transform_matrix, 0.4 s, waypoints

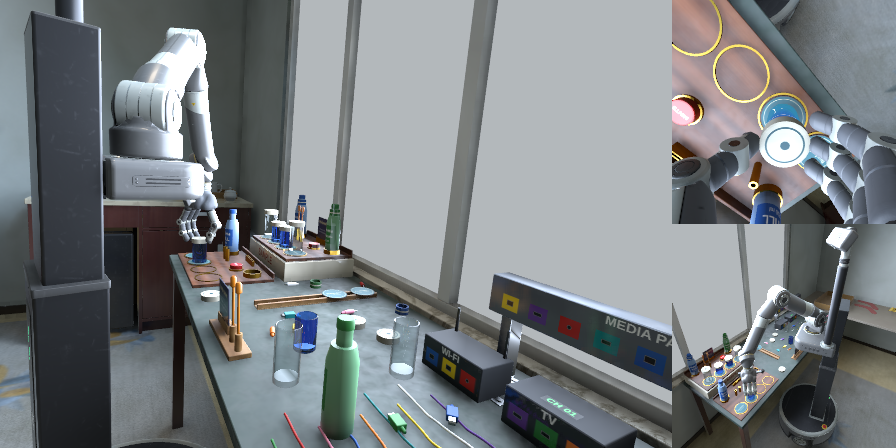R 368 447 115, -1 2 -100, -52 85 3, 53, tips 0 -38 176, 30 36 178, 0 38 178, -30 36 178. Base. Camera -201 -937 421, 66 73 -15, 75 -66 8
matrix: -0.854 -0.520 -0.014 0.368 -0.520 0.854 0.024 0.447 -0.001 0.028 -1.000 0.115; gripper: 0.053; thumb: 0.000 -0.038 0.176; index: 0.030 0.036 0.178; middle: 0.000 0.038 0.178; ring: -0.030 0.036 0.178
base: 0.000 0.000 0.000

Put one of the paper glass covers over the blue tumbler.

matrix: -0.854 -0.520 -0.014 0.368 -0.520 0.854 0.024 0.447 0.000 0.028 -1.000 0.107; gripper: 0.055; thumb: 0.000 -0.040 0.176; index: 0.030 0.038 0.178; middle: 0.000 0.040 0.178; ring: -0.030 0.038 0.178
